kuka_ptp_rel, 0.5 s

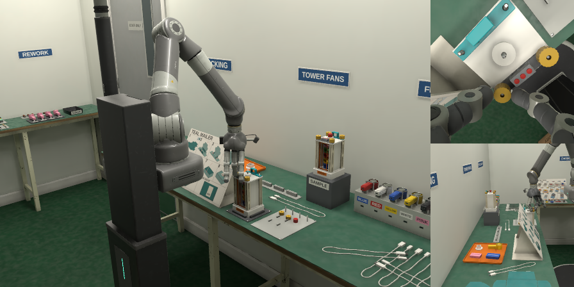R joints -57 33 -54 135 40 40 89, 427 56 197, 0 0 -100, -71 -70 0, 21, tips 0 -23 176, 30 113 166, 0 21 178, -30 112 167. Torso joints 865. Base. Camera -709 -1259 881, 59 75 -31, 78 -63 -4

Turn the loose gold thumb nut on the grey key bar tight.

PTP_REL {A1 -4.62, A2 4.42, A3 -5.81, A4 -0.01, A5 5.05, A6 4.79, A7 19.33}
GRIP(2.5)
SET_thumb({thumb_x 0.0, thumb_y 9.3, thumb_z -3.0})
SET_index({index_x 0.0, index_y -13.5, index_z 10.8})
SET_middle({middle_x 0.0, middle_y -14.6, middle_z -5.2})
SET_ring({ring_x 0.0, ring_y -13.2, ring_z 11.2})
